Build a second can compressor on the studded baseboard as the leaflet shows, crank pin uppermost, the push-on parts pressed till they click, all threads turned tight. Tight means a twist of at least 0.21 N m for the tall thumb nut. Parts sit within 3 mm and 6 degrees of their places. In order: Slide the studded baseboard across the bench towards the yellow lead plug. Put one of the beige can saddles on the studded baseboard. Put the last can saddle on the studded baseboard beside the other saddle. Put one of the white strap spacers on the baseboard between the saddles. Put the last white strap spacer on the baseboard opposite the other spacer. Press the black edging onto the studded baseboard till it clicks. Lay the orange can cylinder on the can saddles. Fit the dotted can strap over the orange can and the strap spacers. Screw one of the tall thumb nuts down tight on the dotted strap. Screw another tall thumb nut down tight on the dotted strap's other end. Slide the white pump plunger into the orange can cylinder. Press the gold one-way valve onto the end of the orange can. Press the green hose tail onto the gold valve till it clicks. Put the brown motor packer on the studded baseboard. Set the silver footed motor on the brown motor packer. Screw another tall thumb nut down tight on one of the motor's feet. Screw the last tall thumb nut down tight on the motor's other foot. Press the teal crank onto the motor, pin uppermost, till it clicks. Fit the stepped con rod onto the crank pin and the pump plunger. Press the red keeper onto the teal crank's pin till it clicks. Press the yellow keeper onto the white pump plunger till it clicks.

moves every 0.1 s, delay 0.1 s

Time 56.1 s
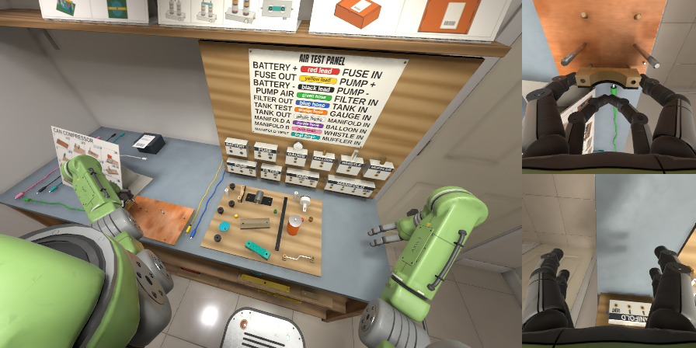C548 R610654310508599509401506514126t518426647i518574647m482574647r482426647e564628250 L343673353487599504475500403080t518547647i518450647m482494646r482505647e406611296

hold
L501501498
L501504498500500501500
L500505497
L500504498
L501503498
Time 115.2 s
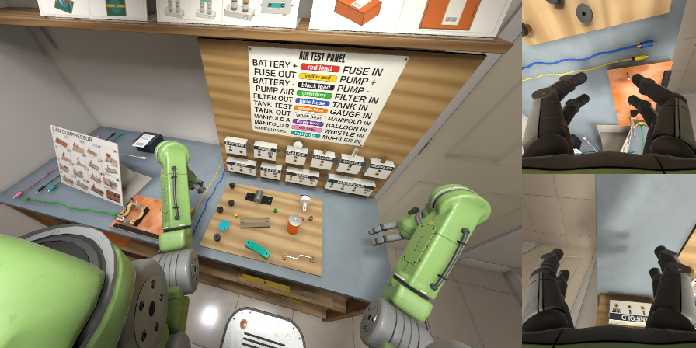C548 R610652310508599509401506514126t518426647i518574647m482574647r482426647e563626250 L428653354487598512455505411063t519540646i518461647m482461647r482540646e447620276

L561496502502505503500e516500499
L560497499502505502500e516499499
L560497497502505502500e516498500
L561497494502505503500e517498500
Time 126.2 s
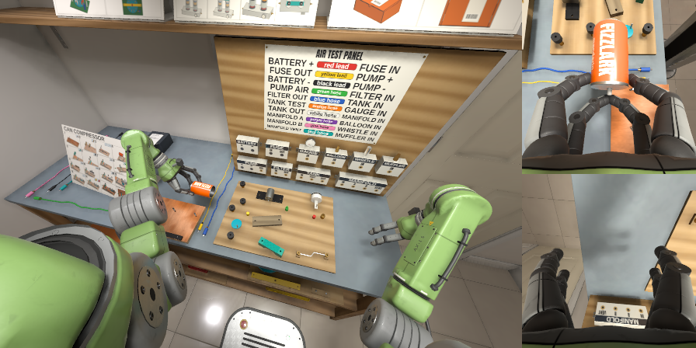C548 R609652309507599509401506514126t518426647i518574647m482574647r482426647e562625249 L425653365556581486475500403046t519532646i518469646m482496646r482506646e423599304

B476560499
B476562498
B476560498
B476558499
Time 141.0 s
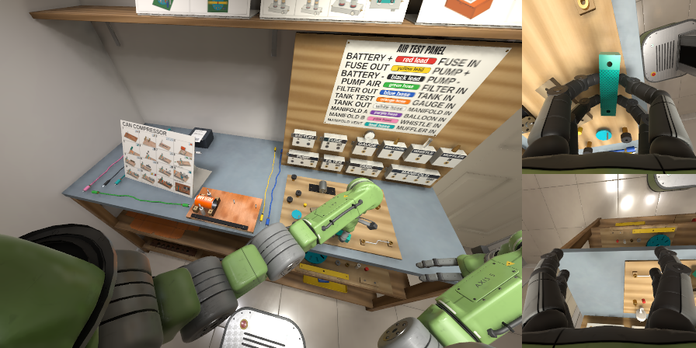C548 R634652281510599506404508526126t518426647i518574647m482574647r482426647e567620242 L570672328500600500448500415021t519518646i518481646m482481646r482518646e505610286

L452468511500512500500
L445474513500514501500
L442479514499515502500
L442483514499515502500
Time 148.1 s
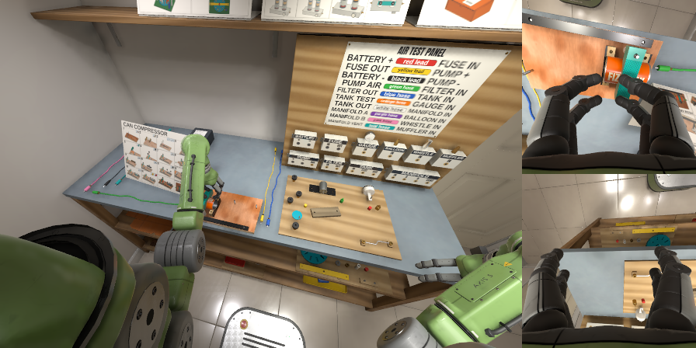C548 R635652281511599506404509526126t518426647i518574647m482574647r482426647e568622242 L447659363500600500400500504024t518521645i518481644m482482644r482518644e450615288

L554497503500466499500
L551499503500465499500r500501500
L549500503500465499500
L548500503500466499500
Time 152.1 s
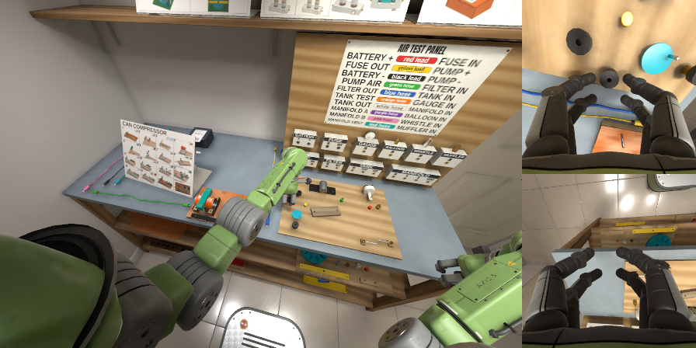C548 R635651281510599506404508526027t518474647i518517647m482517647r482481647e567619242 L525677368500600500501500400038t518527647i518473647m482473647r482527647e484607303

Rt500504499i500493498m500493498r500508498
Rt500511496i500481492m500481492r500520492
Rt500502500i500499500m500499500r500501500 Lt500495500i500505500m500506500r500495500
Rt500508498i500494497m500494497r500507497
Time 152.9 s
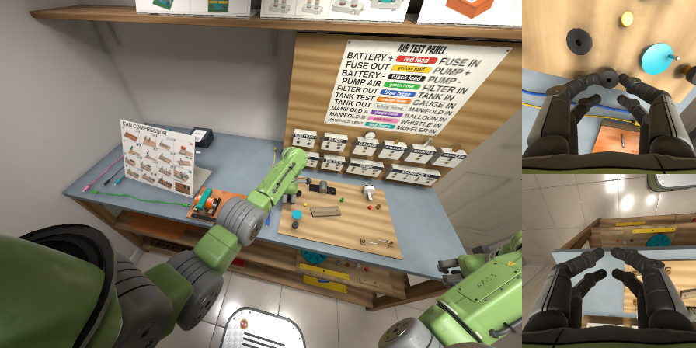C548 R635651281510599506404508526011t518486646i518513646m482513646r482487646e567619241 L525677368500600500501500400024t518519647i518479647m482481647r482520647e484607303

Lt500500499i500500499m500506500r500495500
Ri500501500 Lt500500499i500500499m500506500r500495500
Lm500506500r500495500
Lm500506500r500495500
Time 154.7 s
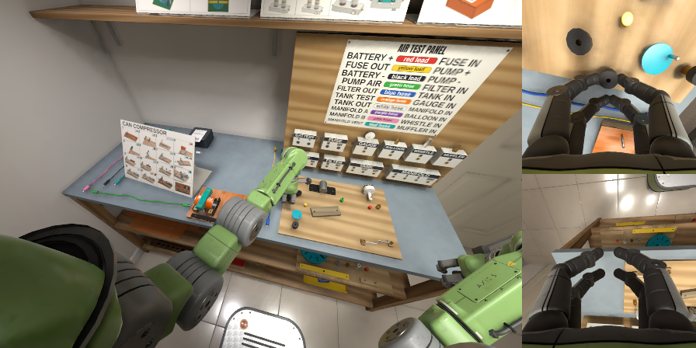C548 R635651281510599506404508526014t518485647i518515647m482515646r482485647e567619241 L525678368500600500501500400021t518517646i518480646m482496646r482507646e484607303

R483498529500501500500 L482482502499497500500
R473498539500502500500t500506500i500495500m500495500r500505500 L470482505499495499500
R465498543500502501500t500506500i500494500m500495500r500505500 L459487506499494499500
R459499544500502501500i500495500m500495500r500505500e492498514 L449488505499492500500
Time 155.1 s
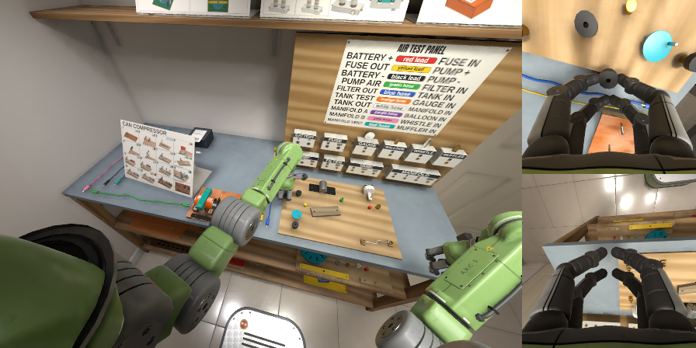C548 R628651292510599506404508528004t518491647i518511647m482511646r482490647e566620245 L518672370500600500505500400021t518517646i518480646m482496646r482507646e479606303

R456499543500502501500i500495500m500495500r500505500e491496513 L443487503499491500500e474504495
R454499540501502501500t500502499i500497499m500499500r500502499 L441486500499491500500
R453500538501502502500t500506498i500493497m500495498r500506497 L441488497499492500500
R452499536501502502500t500505498i500493497e491496514 L442486495499492500500e486500496
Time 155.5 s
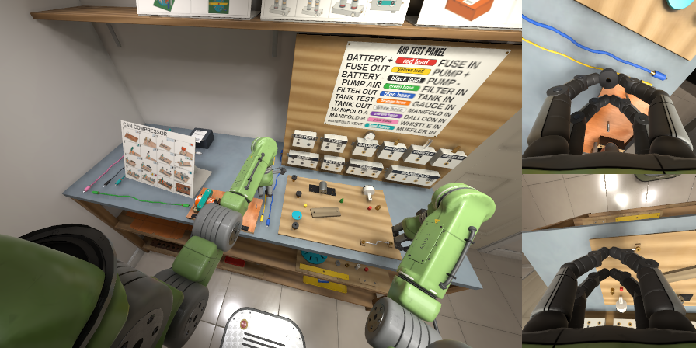C548 R611652310510599504405508531000t518494647i518507648m482507647r482493647e563620250 L496668371501600499517499401021t518517646i518480646m482496646r482507646e469608299

R451500534500502502500t500505498i500493497m500495498 L443486492499491501500
R449500532m500495498 L443485489499491501500
R448501530500502502500 L443486485499491500500
R446500528501503502500 L444485483500491500500e480503484
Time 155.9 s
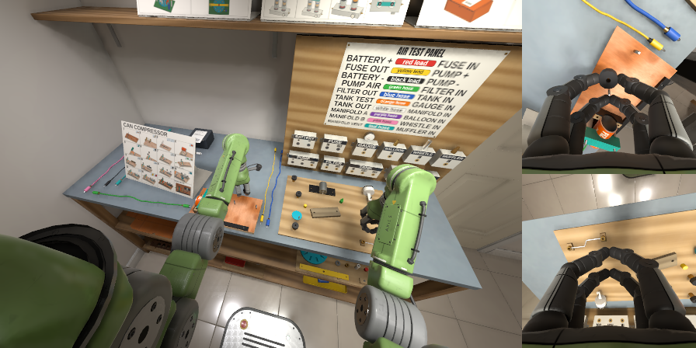C548 R591653325508600503406506533000t518495647i518507647m482507647r482494646e558619256 L473663368501600498529498404021t518517646i518480646m482496646r482507646e458609293

R446501526t500504498i500494497e486492515 L445485480500491501500e482510485
R445502524501502502500e485488513 L447485477499491502500e484512486
R444501523501502502500e485489515 L448484475500492502500e485508485
R444502520500502502500t500503498 L452487475500492501500e487506484
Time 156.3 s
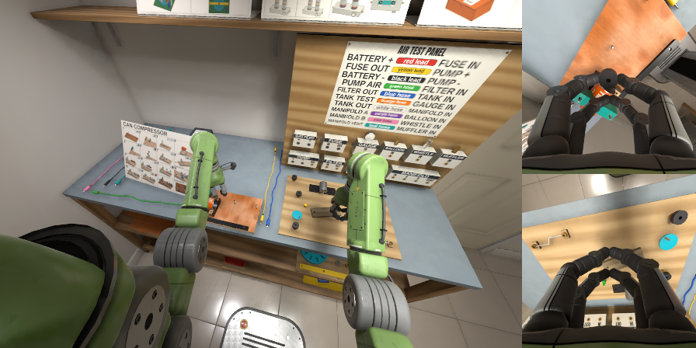C548 R568653336507600503407505537000t518495647i518507647m482507647r482494646e553616262 L450656360502600499541499409021t518517646i518480646m482496646r482507646e451611286

R444501518500503502500e491498511 L459488476500493501500e490502486
R442503516i500495498e490497508 L468494480500494502500e493503489
R442504514500502502500m500496498e489496507 L477499485500496502500e495505493
R442504512500503502500e489496508 L488501491499498501500e497504497
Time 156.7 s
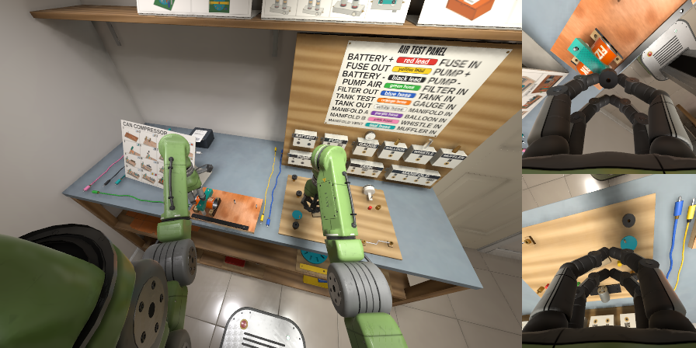C548 R544654344505600502408504540000t518495647i518507647m482507647r482494646e545613269 L432651351500600501550501414021t518517646i518480646m482496646r482507646e446613279

R442504511500503502500t500503498 L496500496
R441506509500503502500
R442508507500503502500r500504498
R442510504500502502500
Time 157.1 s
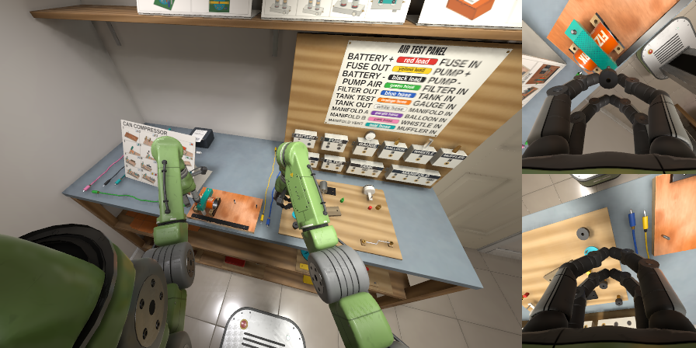C548 R519656349504600501410503544000t518494646i518507647m482507646r482494646e536611276 L429651349500600500552500414021t518517646i518480646m482496646r482507646e446614277

R443512501500502502500
R445518498501503502500
R450524495501503502500i500496498
R465532490501502503500
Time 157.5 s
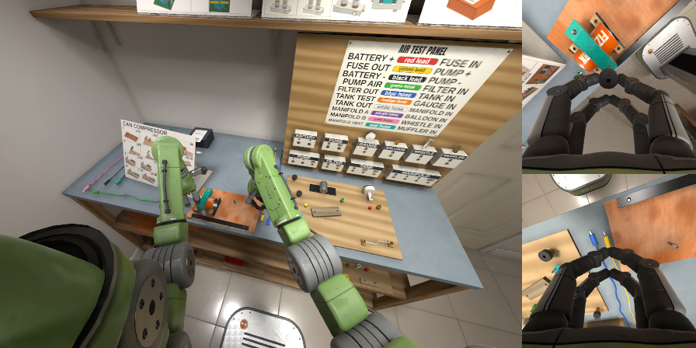C548 R494662350503600500412502547000t518494646i518507647m482507646r482494646e524613281 L429651349500600500552500414021t518517646i518480646m482496646r482507646e446614277

R482537487
R495534490500501502500
R500526495
R502517499t500502498
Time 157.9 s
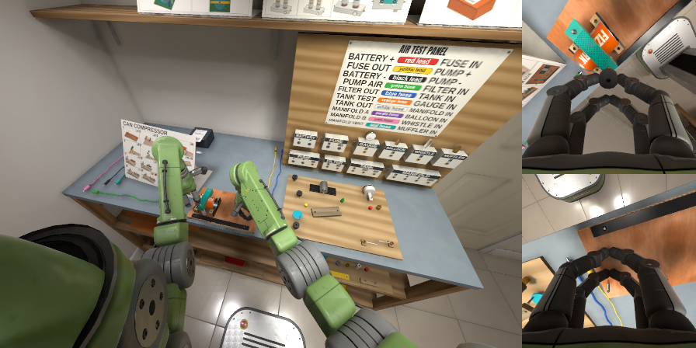C548 R484676346501600499413501549000t518494646i518507646m482507646r482494646e521620279 L429651349500600500552500414021t518517646i518480646m482496646r482507646e446614277

R501510499
R502507499m500497498
R502508498t500513494i500483491m500484491r500518491
Rt500523488i500470481m500471482r500531481
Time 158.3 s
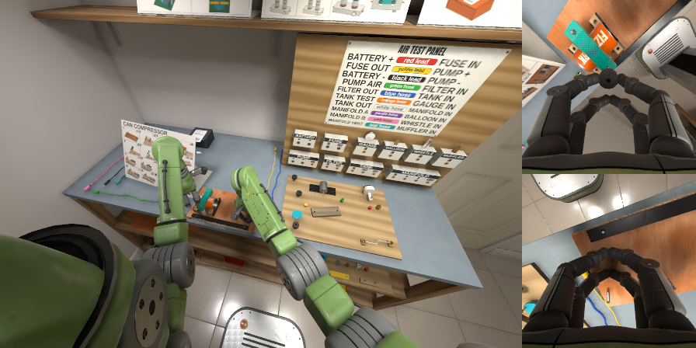C548 R483680347500600500413500549000t518493645i518506646m482506646r482494646e521621279 L429651349500600500552500414021t518517646i518480646m482496646r482507646e446614278

R502508498t500527484i500464475m500465476r500536475
Rm500465476
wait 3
Rt500526484i500464475 L501500500
Ri500463475 L502500500
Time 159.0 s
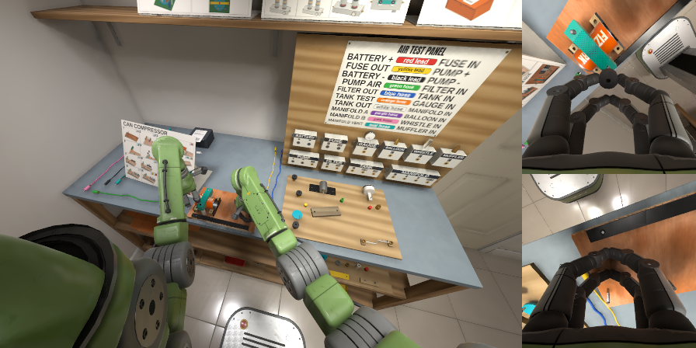C548 R483680347499600500413500549000t518496645i518505645m482505645r482496645e521621280 L429651349500600500552500414021t518517646i518480646m482496646r482507646e446614278

hold
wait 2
R502509498
R502510498
R502512498
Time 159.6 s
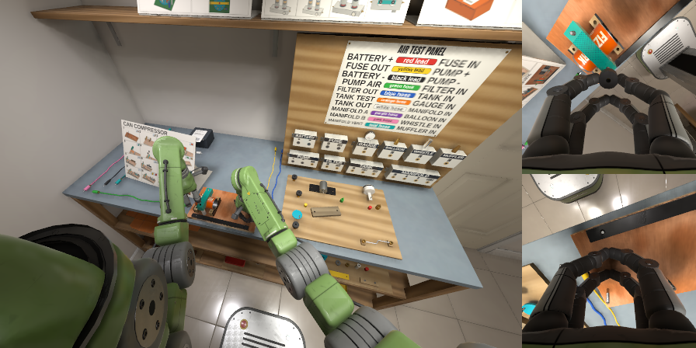C548 R483680347499600500413499549000t518496645i518505645m482505645r482496645e521621280 L429652349500600500552500414021t518517646i518480646m482496646r482507646e446614279

hold
L500500501
hold
hold
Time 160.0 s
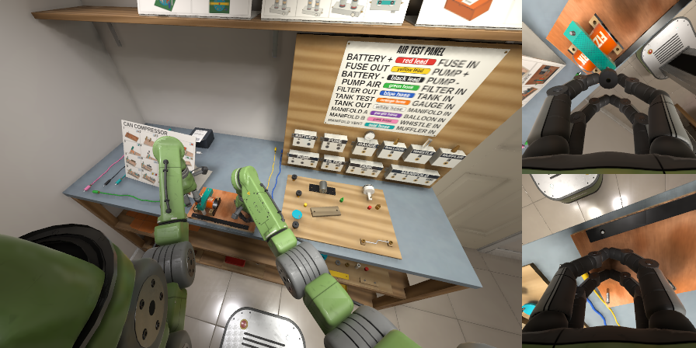C548 R483681347499600500413499549000t518496645i518505645m482505645r482496645e520621280 L429651350500600500552500414021t518517646i518480646m482496646r482507646e446614279

hold
R503513498 L500501500
L500503501
L500504501
L500504502
L500505502
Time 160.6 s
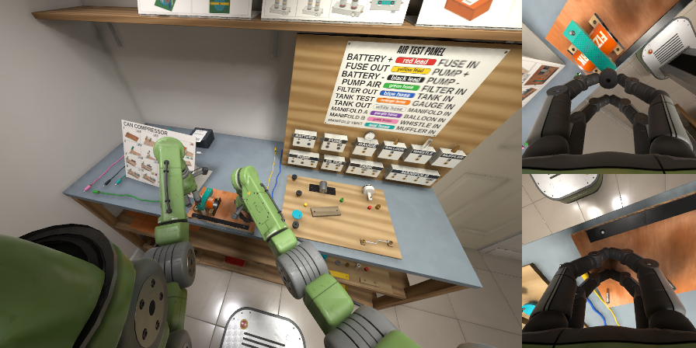C548 R483681347499600500413499549000t518496645i518505645m482505645r482496645e521621280 L429652350500600500552500414021t518517646i518480646m482496646r482507646e446615279

L500505501
L500505501
L500505500
L500505500
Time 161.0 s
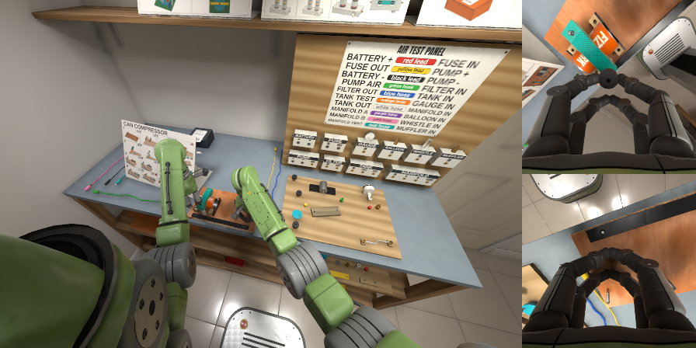C548 R483681347499600500413499549000t518496645i518505645m482505645r482496645e521621280 L429654350500600500552500414021t518517646i518480646m482496646r482507646e446616279

L500505501
L500505501
L500505501
L500504500
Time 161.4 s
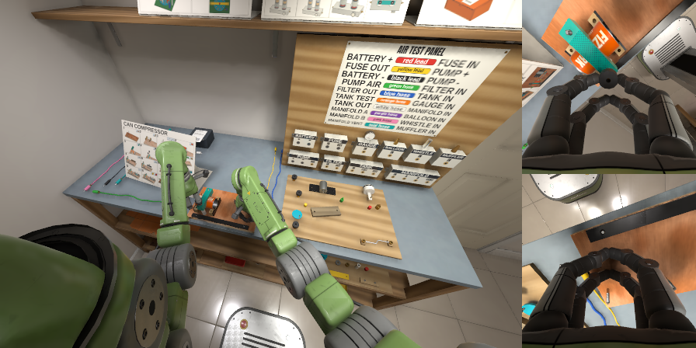C548 R483681347499600500413499549000t518496645i518505645m482505645r482496645e521621280 L429657350500600500552500414021t518517646i518481646m482496646r482507646e446617279

L500500501
L500500501
hold
hold
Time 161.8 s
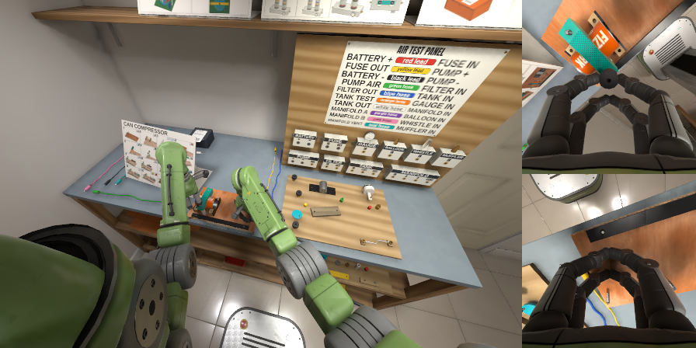C548 R483681347499600500413499549000t518496645i518505645m482505645r482496645e521621280 L429657350500600500552500414021t518517646i518481646m482496646r482507646e446617279

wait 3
L500501501500505501500t500484493i500523490m500523486r500477487
L500501502500513501500t500481491i500527488m500527483r500474484
L499501504500523500500t500480491i500528487m500528483r500473484
L499501506500532500500e499501506
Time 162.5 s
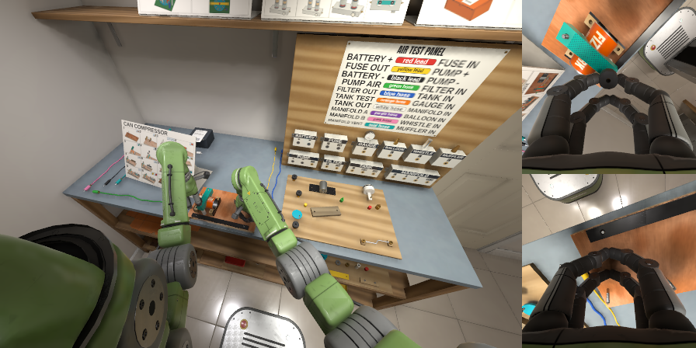C548 R483681347499600500413499549000t518496645i518505645m482505645r482496645e521621280 L429657351499600500540501409020t518517646i518481646m482496646r482506645e446618279

L500500507500544500500e499499506
L501500508500553500500e499498507
L503501509500557500500e500498507
L505501508500558501500e501498506
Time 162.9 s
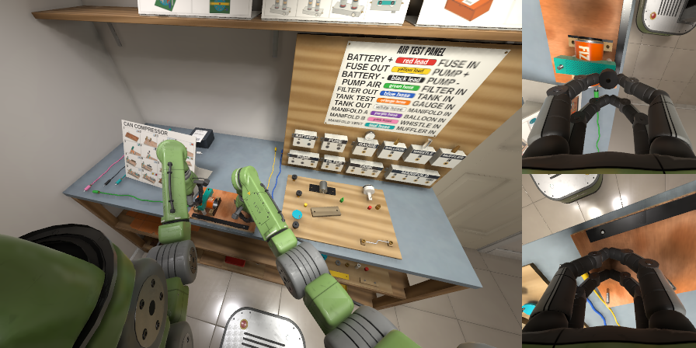C548 R483681347499600500413499549000t518496645i518505645m482505645r482496645e521621280 L429657353500600501476501403020t518516646i518481646m482497646r482506646e445618282

L507500507500558501500e501498505
L508501506500558500500e502498504
L509501504500558500500e502498502
L510501502500558500500e502500501
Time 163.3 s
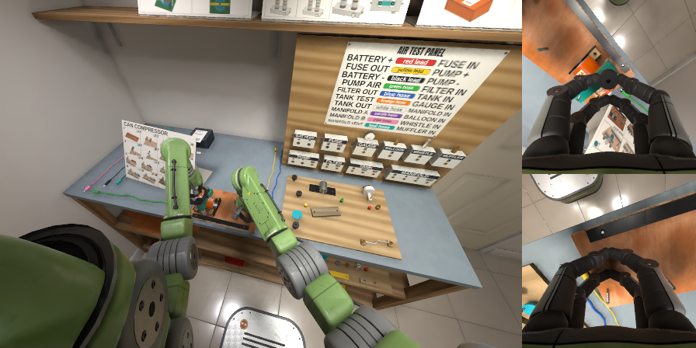C548 R483681347499600500413499549000t518496645i518505645m482505645r482496645e521622280 L431657356500600501411500454020t518517646i518481646m482497646r482506646e446618284

L511501500500558500500e503502500
L511501498500558500500e503501498
L510501496500558500500e503501496
R502512498 L509501495500558500500e503502496
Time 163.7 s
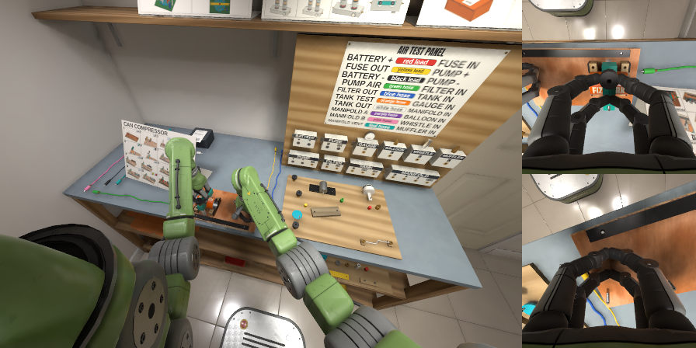C548 R483681347499600500413499549000t518496645i518505645m482505645r482496645e521622280 L435657356500600501407500536020t518518646i518482646m482497646r482506646e446618284

L508501493500558501500e503502495
L506501492500558501500e502503493
L504501491499557500500e502503493
L502501490499558500500e501502494
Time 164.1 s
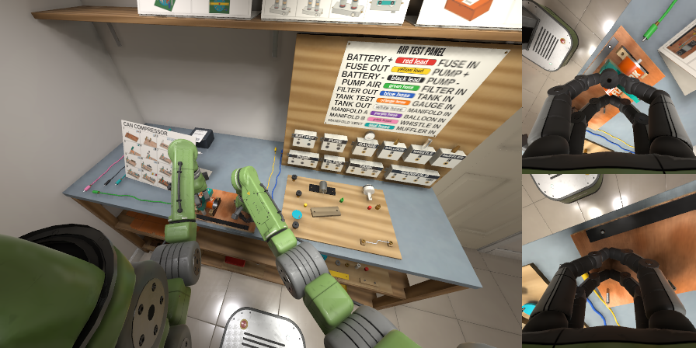C548 R483681347499600500413499549000t518496645i518505645m482505645r482496645e520621280 L437657354500600501465499594020t519518646i518482645m482497646r482506646e447618281

L500501490499557500500e501501492
L499501491500555500500e500502493
L498501493500544501500i500526488
L498501495500530501500
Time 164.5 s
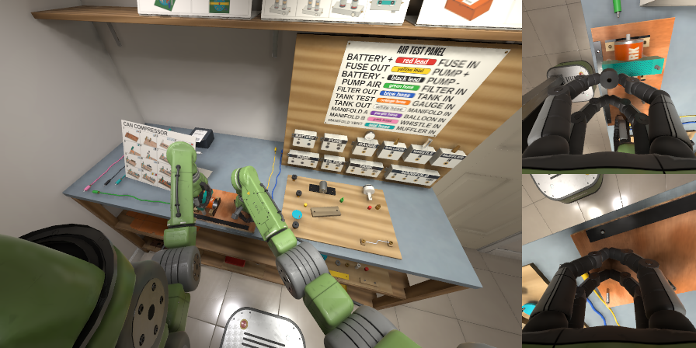C548 R483680347499600500413499549000t518496645i518505645m482505645r482496645e520621280 L437657351500600501544499590020t519518646i518482645m482497646r482506646e448619279

L499501497499515500500
hold
hold
L500500500500500500500
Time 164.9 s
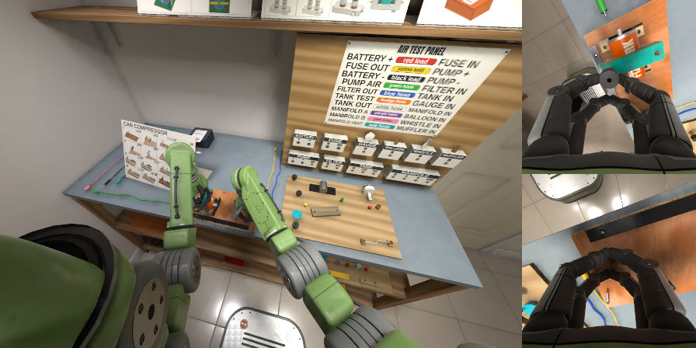C548 R483680347499600500413499549000t518496645i518505645m482505645r482496645e520621280 L437657350500600500561500579020t519518646i518482646m482497646r482506646e448620278

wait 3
L500500500500500500500
hold
Ri500464475 Lm500527483r500474484
Rt500525484i500465475m500467476r500534475 Lm500526483r500475484
Rt500524484i500466475r500533475 Li500525489m500524484r500476485
Rt500525484i500465475 L500500500500498500500t500490496i500512496m500511493r500490494
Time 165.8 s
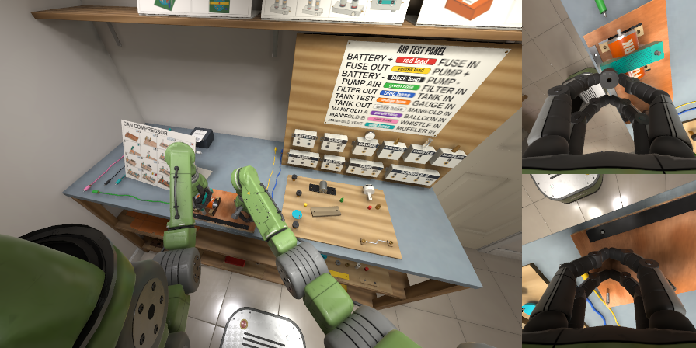C548 R483680347499600500413499549000t518496645i518505645m482505645r482496645e520621280 L437657350500600501561499579020t519518646i518482646m482497646r482506645e447620278

L501501500499496500500t500501500i500501500m500497500r500503500
Rr500534476 L501501500499493500500i500499500m500495500r500504500
Rm500466477 L501501501500489500500t500501500i500499500m500495501r500505501
Rt500526485 L502501502500481500500t500501500i500498500
